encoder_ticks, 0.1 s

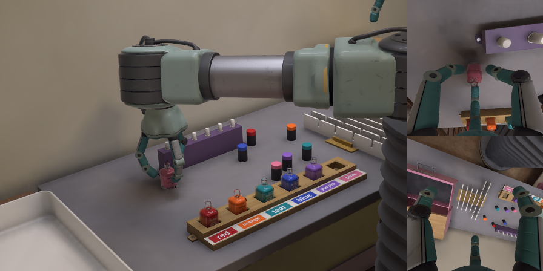R joints 108 32 -80 107 -117 131 121, 433 -129 300, 0 0 -100, 0 100 0, 142, tips 0 -82 147, 71 41 147, -71 41 147. L joints 89 53 -102 80 -116 92 -56, 541 397 39, 0 0 -100, 57 -82 0, 46, tips 0 31 146, 27 -16 146, -27 -15 146. Torso joints 308. Base. Camera -531 749 616, 85 -34 -41, -40 -91 -6
3281,2415,1141,3260,721,3540,3422,142,0,-82,147,71,41,147,-71,41,147,3055,2654,890,2959,728,3094,1414,46,0,31,146,27,-16,146,-27,-15,146,308,0,0,2048

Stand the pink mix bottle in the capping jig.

3281,2415,1141,3260,721,3540,3422,142,0,-82,147,71,41,147,-71,41,147,3054,2653,890,2957,729,3094,1413,34,0,22,146,23,-14,146,-19,-10,146,308,0,0,2048
